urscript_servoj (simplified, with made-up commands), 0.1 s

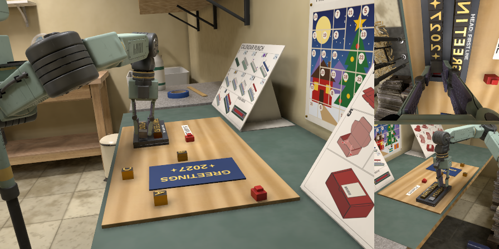R joints 56 106 -77 126 -63 93 -17, 560 65 916, -12 0 -99, 99 -1 -12, 25. Torso joints 618. Camera 584 -831 1177, 12 95 -28, 99 -14 -7
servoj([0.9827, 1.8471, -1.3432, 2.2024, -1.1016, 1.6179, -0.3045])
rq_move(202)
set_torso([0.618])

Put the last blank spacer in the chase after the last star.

servoj([1.0027, 1.8477, -1.3345, 2.2502, -1.1451, 1.5838, -0.2804])
rq_move(210)
